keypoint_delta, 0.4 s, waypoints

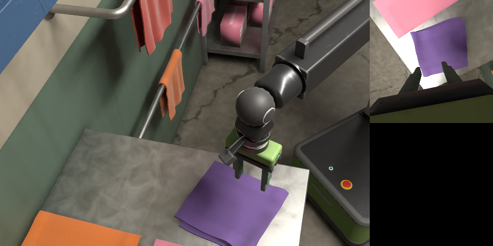R 78 870 540, 1 100 1, -84 0 55, 56. Camera 1914, -7 77 64, 100 9 0

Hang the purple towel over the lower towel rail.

R500596487498500499498500498
